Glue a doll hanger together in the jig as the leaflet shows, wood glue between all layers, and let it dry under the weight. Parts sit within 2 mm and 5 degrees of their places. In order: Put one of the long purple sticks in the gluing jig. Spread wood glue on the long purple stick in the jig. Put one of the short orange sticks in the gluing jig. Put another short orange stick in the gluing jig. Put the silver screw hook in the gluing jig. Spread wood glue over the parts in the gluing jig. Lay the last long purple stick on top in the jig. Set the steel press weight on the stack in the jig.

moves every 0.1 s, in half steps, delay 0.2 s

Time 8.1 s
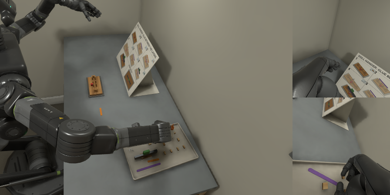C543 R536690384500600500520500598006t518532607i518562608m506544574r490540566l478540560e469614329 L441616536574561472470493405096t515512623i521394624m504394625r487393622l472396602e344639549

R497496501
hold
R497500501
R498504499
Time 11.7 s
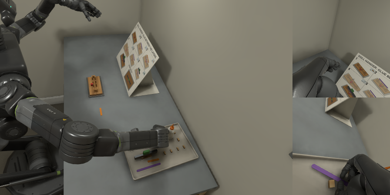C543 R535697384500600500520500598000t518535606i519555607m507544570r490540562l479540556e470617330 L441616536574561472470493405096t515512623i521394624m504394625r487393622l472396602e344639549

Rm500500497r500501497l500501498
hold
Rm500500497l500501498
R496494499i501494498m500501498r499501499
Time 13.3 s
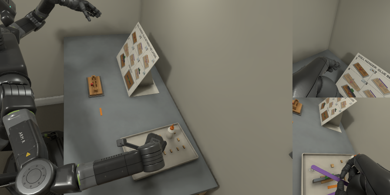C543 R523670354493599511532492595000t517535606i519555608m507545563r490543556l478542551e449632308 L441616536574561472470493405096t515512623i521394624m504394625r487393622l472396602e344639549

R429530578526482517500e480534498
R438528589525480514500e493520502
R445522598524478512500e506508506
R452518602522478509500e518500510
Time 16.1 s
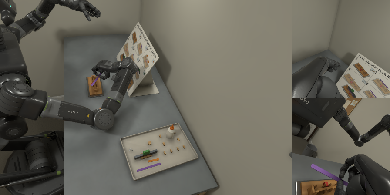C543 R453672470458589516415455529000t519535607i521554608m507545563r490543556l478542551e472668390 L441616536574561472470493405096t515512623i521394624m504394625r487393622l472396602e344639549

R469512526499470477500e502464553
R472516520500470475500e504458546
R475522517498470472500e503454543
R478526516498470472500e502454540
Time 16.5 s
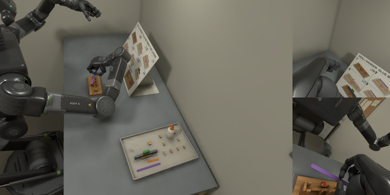C543 R447675476471595508405470509000t519535607i521554608m507545563r490543556l478542551e471662402 L441616536574561472470493405096t515512623i521394624m504394625r487393622l472396602e344639549

R481536515497472472500e498458539
R484546512497472472500e497464537
R489544509497478476500e495470530
R492536506498482480500e494478525
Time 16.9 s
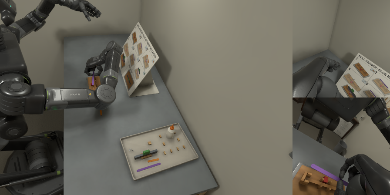C543 R444680479486599502401486492000t519535607i521554608m507545563r490543556l478542551e472653410 L441616536574561472470493405096t515512623i521394624m504394625r487393622l472396602e344639549

R497518503499490489500e495486515
R498506499
R499498497501500498500
R499498496
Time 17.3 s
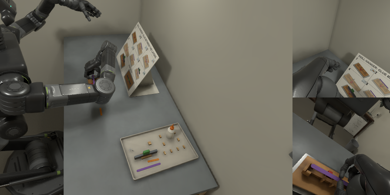C543 R443688481500600499402500479000t519535607i521554608m507545563r490543556l478542551e471648415 L441616536574561472470493405096t515512623i521394624m504394625r487393622l472396602e344639549

hold
hold
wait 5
R500502500498498499500
R499506502e497490510
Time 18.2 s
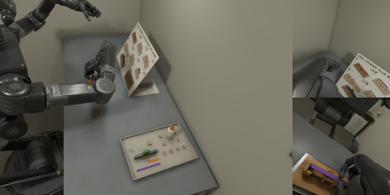C543 R443688481501600499402500479000t519535607i521554608m507545563r490543556l478542551e471648414 L441616536574561472470493405096t515512623i521394624m504394625r487393622l472396602e344639549

R501508503e499486508
R502508501500500500500e503488505
R501508498t502508496e501496503
R501510498
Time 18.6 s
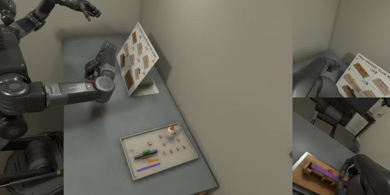C543 R443690481501600498402500478000t519535607i521554608m507545563r490543556l478542551e471647416 L441616536574561472470493405096t515512623i521394624m504394625r487393622l472396602e344639549

R499508496
R499510496
R499508497
R500508500
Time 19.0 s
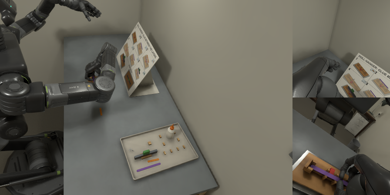C543 R443692481501600498402500478000t519535607i521554608m507545563r490543556l478542551e471647416 L441616536574561472470493405096t515512623i521394624m504394625r487393622l472396602e344639549

R500506500
R499506497500500500500
R499506497
R499498497
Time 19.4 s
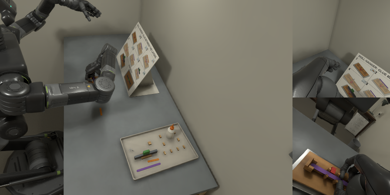C543 R443693481501600498402500478000t520535607i521554608m507545563r490543556l478542551e470648416 L441616536574561472470493405096t515512623i521394624m504394625r487393622l472396602e344639549

hold
hold
hold
hold
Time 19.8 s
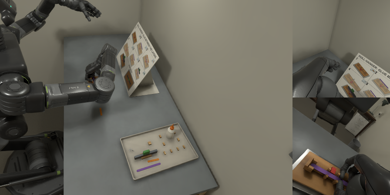C543 R443693481501600498402500478000t520534607i521554608m507545563r490543556l478542551e470648416 L441616536574561472470493405096t515512623i521394624m504394625r487393622l472396602e344639549

hold
Rt501508497
Rt500504498i499497498
Rt500499500i500501500
hold
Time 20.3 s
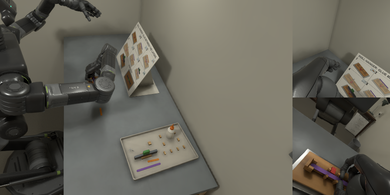C543 R443693481501600498402500478000t520534607i521554608m507545563r490543556l478542551e470648416 L441616536574561472470493405096t515512623i521394624m504394625r487393622l472396602e344639549

Rt500498500i501502500
Rt500497500i500503500
Rt500496500i500504500
hold
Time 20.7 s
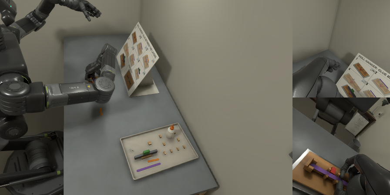C543 R443693481501600498402500478001t519534607i521555608m507545563r490543556l478542551e470648416 L441616536574561472470493405096t515512623i521394624m504394625r487393622l472396602e344639549

hold
R501490498
R501480498t499501500i499502500m500499505r500498504l500498504
R499464497t499502500i498502500m500500506r500499503l500499503
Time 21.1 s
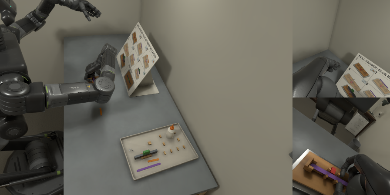C543 R443693481501600498402500478007t519530607i521559608m507545563r490543556l478542551e470648416 L441616536574561472470493405096t515512623i521394624m504394625r487393622l472396602e344639549

R499452497m500500506r500498507l501498506
R499458497t499502500i498501500m500500506r500500504l500500503
R499476497t499501500r500500504l500500503
Rm500499503r500500502l500500502
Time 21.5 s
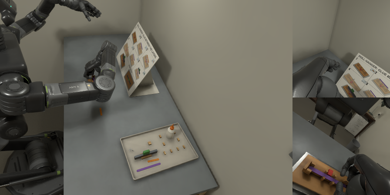C543 R443688481501600498402500478006t519532607i519561608m507544569r490541560l478540555e471645416 L441616536574561472470493405096t515512623i521394624m504394625r487393622l472396602e344639549

Rr500500502
hold
Rr500499501l501500501
Rr500499501
R501500496l500499501
R502500494l500499501
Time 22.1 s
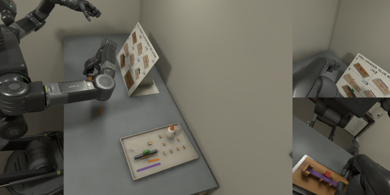C543 R443685481501600498402500478005t518532607i518561608m507543574r490541565l479540559e471644416 L441616536574561472470493405096t515512623i521394624m504394625r487393622l472396602e344639549

hold
hold
hold
Ri500500501
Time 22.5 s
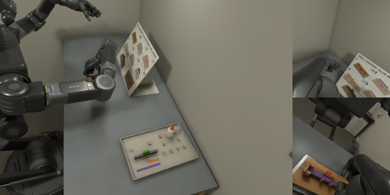C543 R443685481501600498402500478005t518532607i518561608m507543574r490540566l479539560e471644416 L441616536574561472470493405096t515512623i521394624m504394625r487393622l472396602e344639549

Rt500496505i499505507m499500506
Rt500485515i498519516m499503522
Rt501469517i500533516m497532545
Rt500463510i503533508m499554543
Rt499474503i506520501m500551525
Rt497486499i506510499m503535506
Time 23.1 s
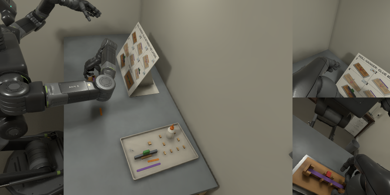C543 R443685481501600498402500478034t518517621i516582624m505549601r490540566l479539560e471644416 L441616536574561472470493405096t515512623i521394624m504394625r487393622l472396602e344639549

Rt497494499i504505499m502516500
hold
hold
R507480490499498496500t500504501i500495501m500497500
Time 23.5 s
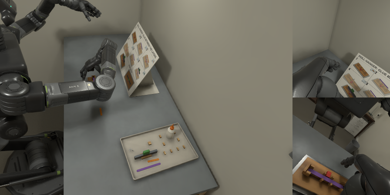C543 R443685481501600498402500478096t515488623i523605625m506605626r490540566l479539560e471644416 L441616536574561472470493405096t515512623i521394624m504394625r487393622l472396602e344639549

R521464480499496491500t500510501i500489501m500491500e514458490
R545452460497494482500t500515501i500486501m500488500e527432475
R565456443495490475500t500513500i500489500m500489500e531418462
R579462431492486472500t500505500i500496500m500489500e527430456
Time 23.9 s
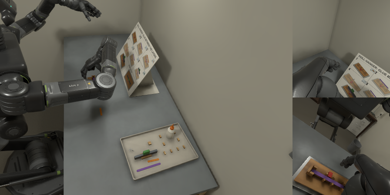C543 R446681479505600497403504476088t515495624i523597626m506600625r490540566l479539560e473641415 L441616536574561472470493405096t515512623i521394624m504394625r487393622l472396602e344639549

R582470430490486472500t500504500i500496500m500495500e521434454
R582478428488484471500m500495500e516428457
R585484427486484470500t500507500i500499500m500501500l500500499e512422458
R587486427484484472500t500501500i500499500m500498500l501500500e505426466
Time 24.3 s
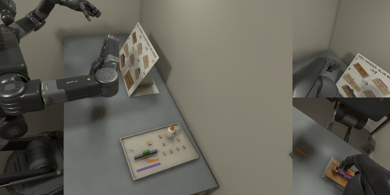C543 R462674465524597493408521467069t515505624i523588626m506589625r490540566l479539560e478627406 L441616536574561472470493405096t515512623i521394624m504394625r487393622l472396602e344639549

R584488428481484473500t500503500i500499500m500498500e500438473
R584490428479482474500t500498500m500498500e497444476
R584494428478482476500e494446479
R586496429478484478500e495460484
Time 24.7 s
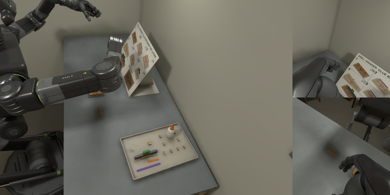C543 R480672451543589487418533454063t515509624i523587626m506587626r490540566l479539560e480612398 L441616536574561472470493405096t515512623i521394624m504394625r487393622l472396602e344639549

R587496427475486479500e500482481
R587498427473486481500e504498482
R587502427472486483500e505504485
R586504429470486482500e503504490
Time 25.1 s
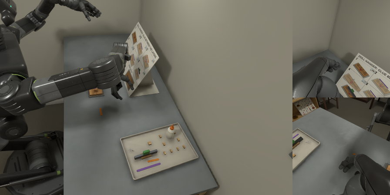C543 R498671437557579478429535439064t515507624i523587626m506586626r490540566l479539560e479604393 L441616536574561472470493405096t515512623i521394624m504394625r487393622l472396602e344639549

R586504429469486484500e502504492
R586506429467488485500
R586510429466490487500
R588514430466490489500
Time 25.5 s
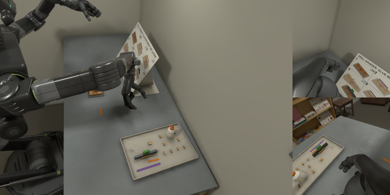C543 R516671422568567470439529426065t515507624i523587626m506586626r490540566l479539560e480604390 L441616536574561472470493405096t515512623i521394624m504394625r487393622l472396602e344639549

R588516430465490491500
R585522431465492493500
R580528434466494493500
R563534449472496495500
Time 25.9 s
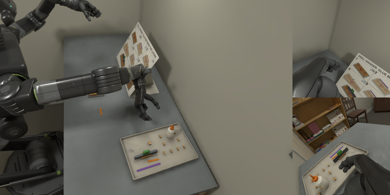C543 R532673409574555461445516418065t515507624i523587626m506586626r490540566l479539560e481609390 L441616536574561472470493405096t515512623i521394624m504394625r487393622l472396602e344639549

R543534465480498496500
R519524485
R506510496498498499500
hold
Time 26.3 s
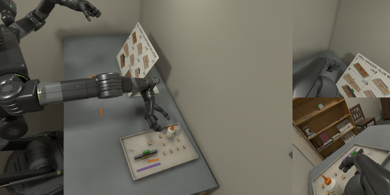C543 R546679398576544452447500415065t515507624i523587626m506586626r490540566l479539560e482619393 L441616536574561472470493405096t515512623i521394624m504394625r487393622l472396602e344639549

R496498499500500500500
R498498499
hold
hold
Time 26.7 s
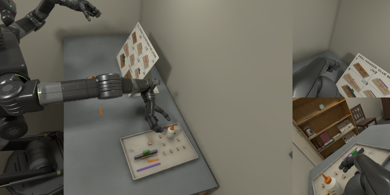C543 R546680398576544453447500415065t515507624i523587626m506586626r490540566l479539560e482620393 L441616536574561472470493405096t515512623i521394624m504394625r487393622l472396602e344639549

R509512492e504526495
R521526486e504544495
R528532480e501546496
R529520482
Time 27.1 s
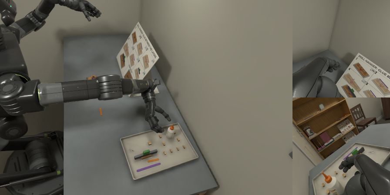C543 R547682397576544452447500415065t515507624i523587626m506586626r490540566l479539560e482622393 L441616536574561472470493405096t515512623i521394624m504394625r487393622l472396602e344639549

R525510483
R519504485
R512500489
hold
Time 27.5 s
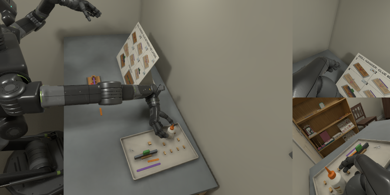C543 R553686394576544452447500415065t515507624i523587626m506586626r490540566l479539560e482629393 L441616536574561472470493405096t515512623i521394624m504394625r487393622l472396602e344639549

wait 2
Rt500505500i500495500m500494500
Rt500511500i500490500m500489500
Rt500512500i500489500m500488500
Rt500511500i500488500m500488500
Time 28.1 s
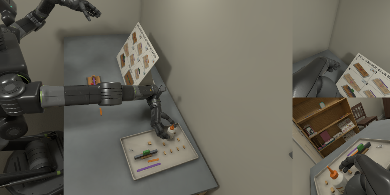C543 R554686393576544453447500415062t515508624i523585626m506585626r490540566l479539560e482630393 L441616536574561472470493405096t515512623i521394624m504394625r487393622l472396602e344639549

Rt500510500i500487500m500488500
Rt500509500i500494500m500494500
Rt500499500i500497500m500498500
Rt500504499i500498499m500497498l500500499
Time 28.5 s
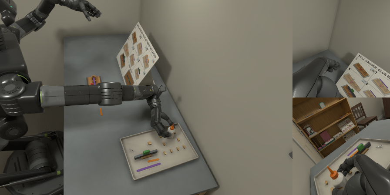C543 R554686393576544453447500415033t515521625i523570626m506570626r490540566l479539560e482630393 L441616536574561472470493405096t515512623i521394624m504394625r487393622l472396602e344639549

Rt501508498i500496499m500495498r500500497l500500498
Rt501511498i500496499m500495498l500500497
R498494499t501512498i499495499m500493498r500500497
R498486499i499494499r500500497l501500497
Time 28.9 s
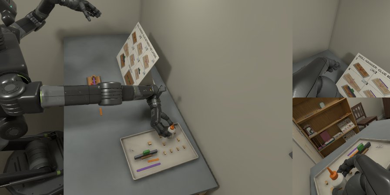C543 R554686393576544453447500415032t515521625i524568626m506568626r490540565l479539559e482630393 L441616536574561472470493405096t515512623i521394624m504394625r487393622l472396602e344639549

R498474499r500500497
R499464497t500511498r500500497l501501498
R499466497i500495499r500500497l500500498
hold
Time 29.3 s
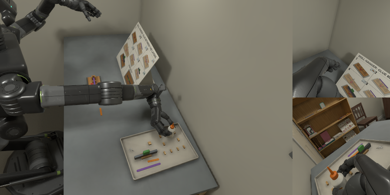C543 R554684393576544453447500415031t515522625i523567626m506568626r490540561l479539555e483628392 L441616536574561472470493405096t515512623i521394624m504394625r487393622l472396602e344639549

Rt501511498r500501498l500501498
hold
hold
R488478505508500502500r499501499l500501499
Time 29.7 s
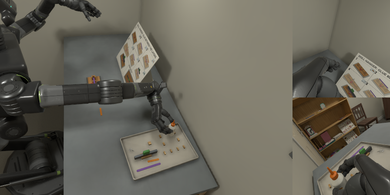C543 R554680393576544453447500415031t515522625i524567626m507568626r491540558l479540552e483625391 L441616536574561472470493405096t515512623i521394624m504394625r487393622l472396602e344639549

R472460514517500506500
R448448531532502512500
R426452546544502519500r500501499l500501499
R414456556554502522500
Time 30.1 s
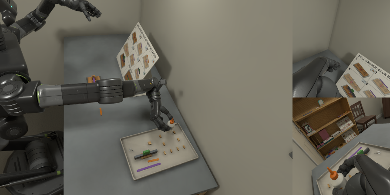C543 R551676396575549456447505415031t515522625i524567626m507568626r490541557l479541552e483621388 L441616536574561472470493405096t515512623i521394624m504394625r487393622l472396602e344639549

R409464559558502523500
R409474559558502523500
R409478561560502524500
R407482560560502524500e494490446
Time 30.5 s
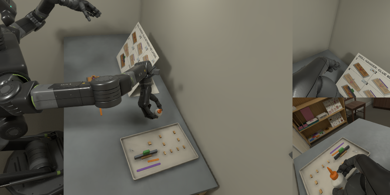C543 R536669406568569474445524420031t515522625i524567626m507568626r490542556l478542551e483610376 L441616536574561472470493405096t515512623i521394624m504394625r487393622l472396602e344639549

R408486558560502524500e493496443
R407490560560502524500e493506443
R407492560562502524500e494518446
R407494560561500526500e493524443
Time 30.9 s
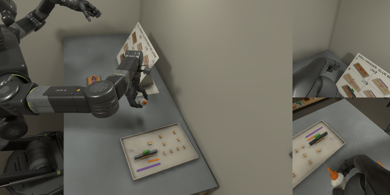C543 R515666421555583509438547437031t515522625i524567626m507568626r490542556l478542551e481608365 L441616536574561472470493405096t515512623i521394624m504394625r487393622l472396602e344639549

R405498560561500526500e492524447
R407500560560502524500
R407502560560502524500
R405506560562500524500
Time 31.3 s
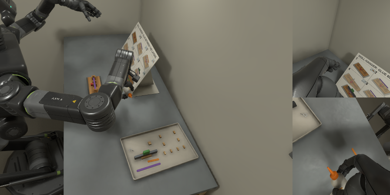C543 R496665435542580542429558460031t515522625i524567626m507568626r490542556l478542551e480612354 L441616536574561472470493405096t515512623i521394624m504394625r487393622l472396602e344639549

R404508562562500524500t502511498r500501500
R406510562562500524500e490544465
R406512562562500524500e491544476
R406516564561500526500e495552484
